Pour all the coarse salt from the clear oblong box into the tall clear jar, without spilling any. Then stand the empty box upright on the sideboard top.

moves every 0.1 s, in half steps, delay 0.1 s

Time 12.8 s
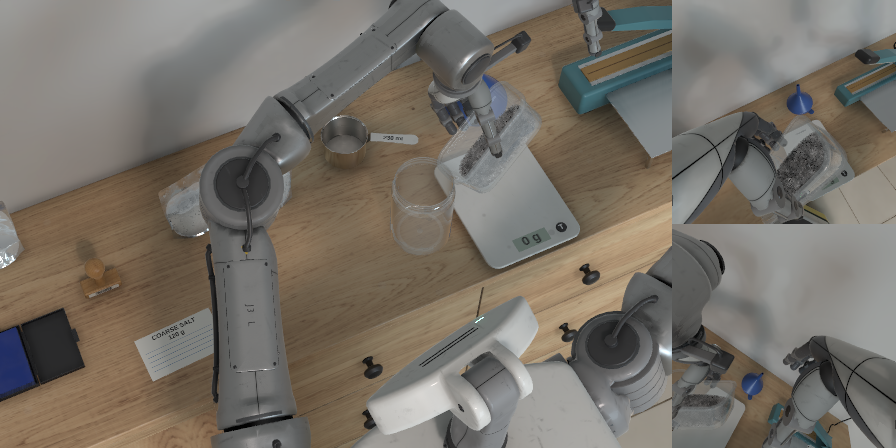C559 R570791504500600500458500591104t509490633i525612635m507613635r489613631e641798461 L545835488540587469537454419082t511498634i525402636m507399636r489398631e464788431

Lt499453493
Lt499453493r501509501
Lt498453493
Lt498453493
Lt498453493r500508500
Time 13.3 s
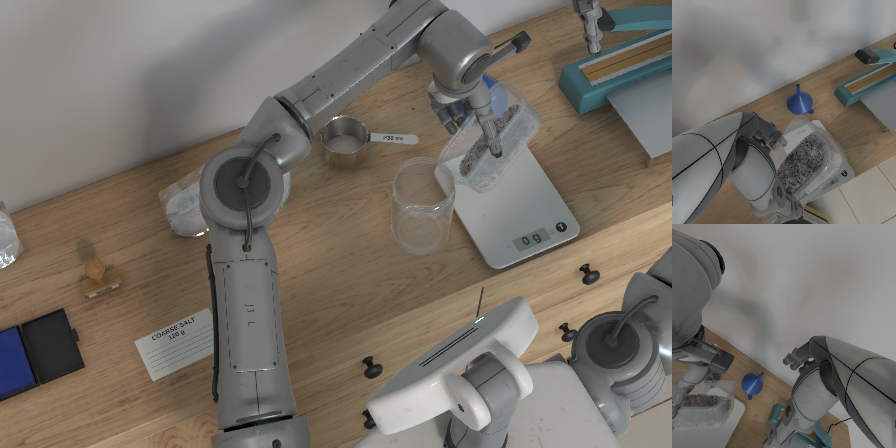C559 R570791504500600500458500591104t509490633i525612635m507613635r489613631e641798461 L545835488540587469537454419082t511498634i525402636m507399636r489399631e464788431

Lt498453493
Lt498453493
Lt498453493r501509501
L496496498500498496500t498453493
L491496500499496488500t498453493
L481498502498492477500t498453493
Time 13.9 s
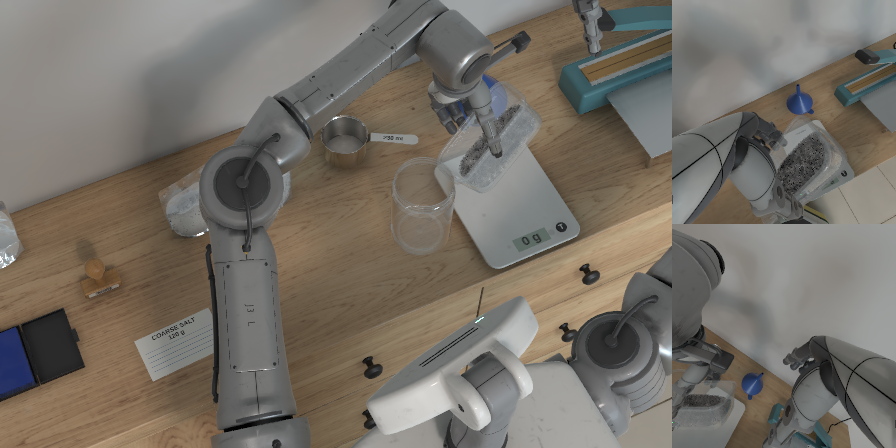C559 R570791504500600500458500591104t509490633i525612635m507613635r489613631e641798461 L545835488541586470536454419082t511498634i525402636m507399636r489399631e462789431

L476502504498490468500t498453493
L471504505497488465500t498453493r500508501
L470506503499490466500t498453493
L472508502499490466500t498453493
L473508500501490467500t498453493
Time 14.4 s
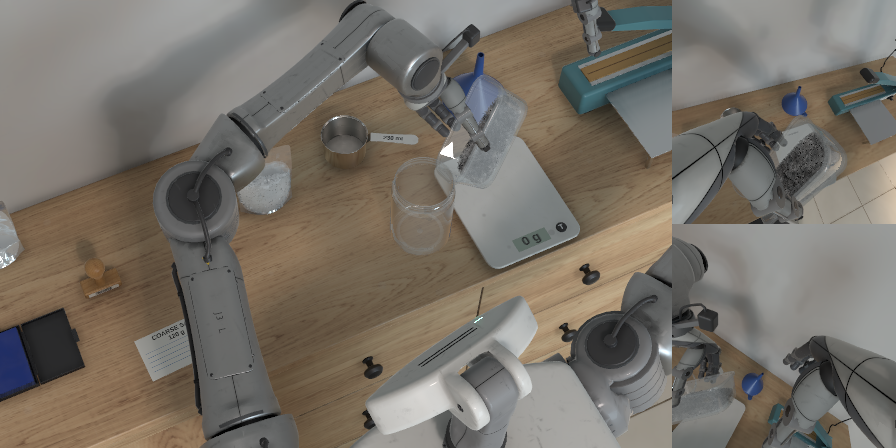C559 R570791504500600500458500591104t509490633i525612635m507613635r489613631e641798461 L540836490563573472530444423082t511498634i525402636m507399635r489398631e448798431

L473506500500490469500t498453493
L474504498501490471500t498453493
L477502497502492474500t498453493
L481502497502494479500t498453493
L483500498501494480500t498453493
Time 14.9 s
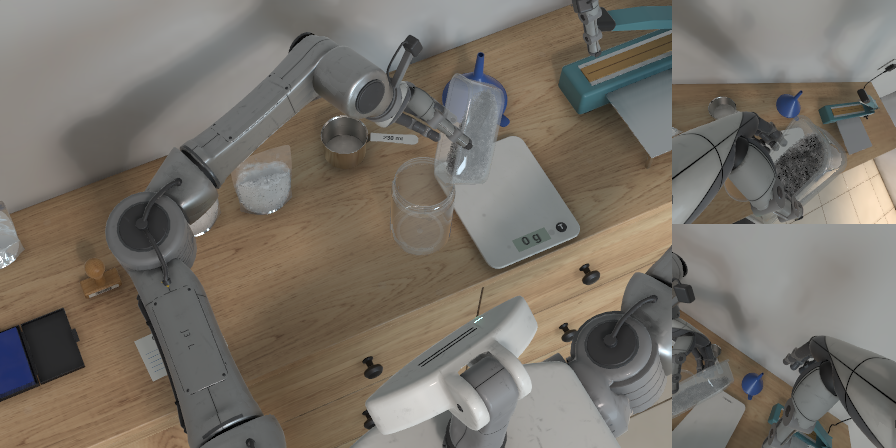C559 R570791504500600500458500591104t509490633i525612635m507613635r489613631e641798461 L535837491582553479521438425082t511498634i525402636m507399635r489398631e433811427

L486500497501496485500t498453493i499523500
L485502495501496485500t498453493
L487500496501496485500t497453493
L487500496501496485500t497453493r501508500
L487498496503496486500t497453493
